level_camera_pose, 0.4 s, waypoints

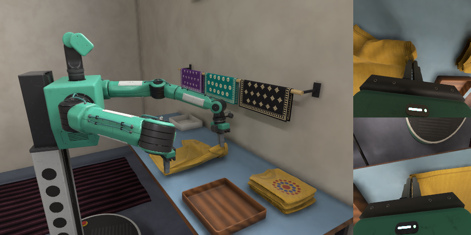R -64 599 1008, -1 100 1, -45 -1 89, 4. L 226 535 1149, 8 99 -15, 45 -17 -88, 3. Base. Camera 637, -1 31 95, 100 3 0
R484650502499600501455499589004 L557634537508599485545483412003 B500500500

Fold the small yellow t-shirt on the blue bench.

R483650503499600501455499589001 L552636546505600492545491411001
